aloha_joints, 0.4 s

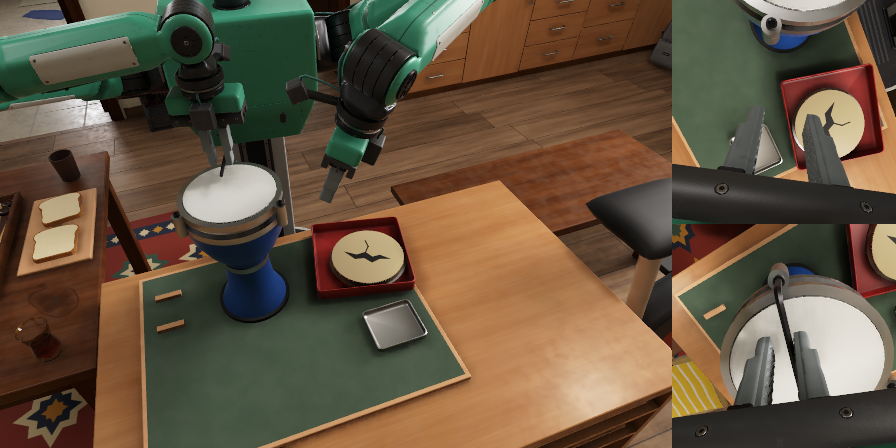R joints 112 30 -85 116 -66 95 -80, 436 -50 319, 0 1 -100, 21 98 1, 17. L joints 130 30 -122 94 -37 74 109, 560 112 315, -17 -30 -94, -88 47 1, 32. Torso joints 564. Base. Camera 1113 7 753, -72 14 -68, 23 97 -4
[2.275, 0.518, -2.131, 1.640, -0.647, 1.287, 1.900, 0.29, 1.954, 0.532, -1.476, 2.023, -1.144, 1.656, -1.396, 0.15, 0.564, 0.000, 0.000, 0.000]

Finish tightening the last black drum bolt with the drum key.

[2.275, 0.517, -2.131, 1.640, -0.648, 1.287, 1.900, 0.29, 1.957, 0.528, -1.471, 2.040, -1.139, 1.653, -1.374, 0.15, 0.564, 0.000, 0.000, 0.000]
